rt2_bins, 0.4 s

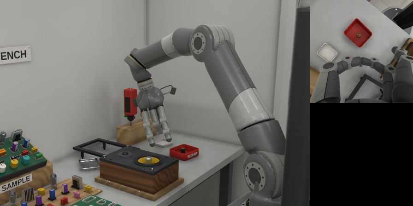R 607 -202 896, -28 -16 -95, -62 78 5, 0, tips 0 -11 158, 30 94 176, 0 7 160, -30 95 176. Base. Camera -342 869 1341, 66 -72 -23, -74 -68 1

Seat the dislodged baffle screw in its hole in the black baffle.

0 129 127 88 128 128 128 254 128 128 128 128 128 128 128 128 128 128 128 128 128 128 128
